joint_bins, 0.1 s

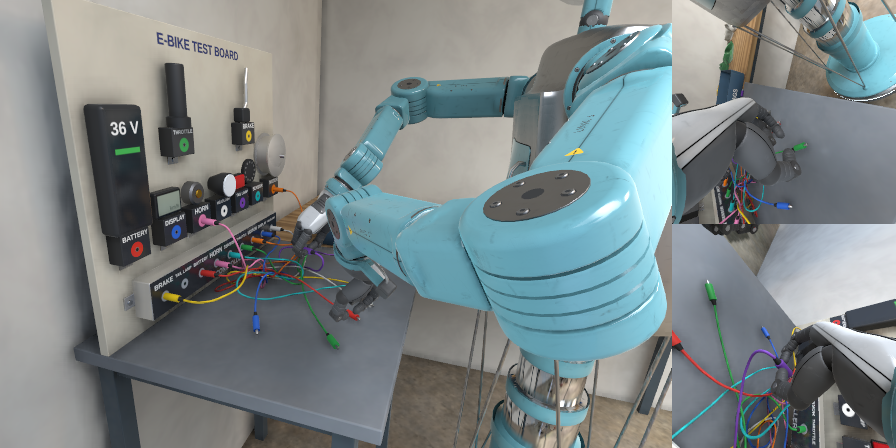R joints 95 12 -118 93 40 -38 40, 514 33 120, 35 -15 -92, 39 92 0, 1, tips 17 35 105, 22 57 107, 6 45 63. L joints 48 63 -69 121 77 -51 -71, 374 197 90, 41 1 -91, 37 91 17, 11, tips 18 -28 107, 17 -66 108, 6 -43 74. Torso joints 337. Base. Camera 240 745 429, 27 -92 -30, -96 -29 4

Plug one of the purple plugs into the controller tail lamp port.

129 125 127 120 144 139 106 0 128 130 127 129 126 127 128 128 128 128 128 128 128 128 128 128 31 128 128 128 128 128 128 128 128 128 128 128 128 128
